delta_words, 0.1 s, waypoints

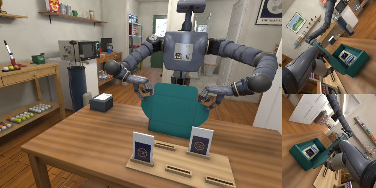R 39 285 725, 38 91 -14, 92 -38 5, 13, tips 14 27 124, 15 66 125, 7 44 74, -10 40 66, -21 39 60. L 296 284 640, -39 91 12, 71 38 -59, 13, tips 14 -27 124, 15 -66 125, 7 -44 75, -10 -40 66, -21 -39 60. Base. Camera 477, 1 35 94, 100 -3 0

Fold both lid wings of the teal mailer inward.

R right 2 up 1 away 4 tipaway 2 cw 9 tipright 1 close 1t500500500i500500500m500500500l501500500 L right 1 up 1 away 5 tipaway 3 ccw 9 close 1t501500500i500500501m500501500r500500499l500499499 B500500500
